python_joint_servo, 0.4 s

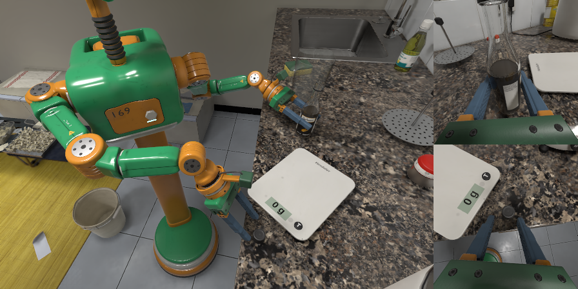R joints 83 -18 -87 56 -116 61 33, 439 187 1060, 39 40 -83, 70 -71 -1, 46. L joints -42 6 78 119 -92 44 -43, 217 507 1098, 85 44 -28, 46 -89 0, 50. Torso joints 919. Camera 647 57 1597, -65 20 -73, 34 94 -5
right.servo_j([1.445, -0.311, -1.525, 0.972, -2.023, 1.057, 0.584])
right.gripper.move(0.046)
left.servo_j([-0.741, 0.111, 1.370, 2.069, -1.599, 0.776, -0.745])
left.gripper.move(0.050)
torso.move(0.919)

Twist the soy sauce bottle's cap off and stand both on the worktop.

right.servo_j([1.563, -0.148, -1.457, 1.326, -1.987, 1.223, 0.742])
left.servo_j([-0.742, 0.112, 1.370, 2.069, -1.599, 0.776, -0.743])
left.gripper.move(0.040)
